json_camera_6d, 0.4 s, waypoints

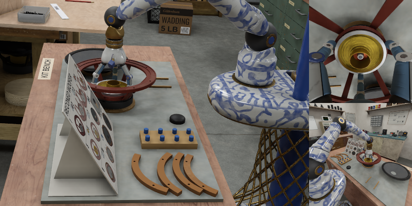R -150 -65 1761, -6 90 43, -85 -27 44, 128, tips 0 -72 148, 63 36 147, -62 36 148. Base. Camera 796, 7 -90 -43
{"arm": {"position": [-0.150, -0.065, 1.761], "rotation": [-0.515, 0.339, -0.787, -0.855, -0.271, 0.443], "gripper": 0.128, "thumb": [0.000, -0.072, 0.148], "index": [0.063, 0.036, 0.147], "middle": [-0.062, 0.036, 0.148]}, "base": [0.000, 0.000, 0.000]}

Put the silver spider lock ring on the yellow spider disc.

{"arm": {"position": [-0.149, -0.078, 1.755], "rotation": [-0.515, 0.338, -0.787, -0.855, -0.270, 0.443], "gripper": 0.137, "thumb": [0.000, -0.077, 0.148], "index": [0.066, 0.038, 0.147], "middle": [-0.066, 0.038, 0.148]}, "base": [0.000, 0.000, 0.000]}
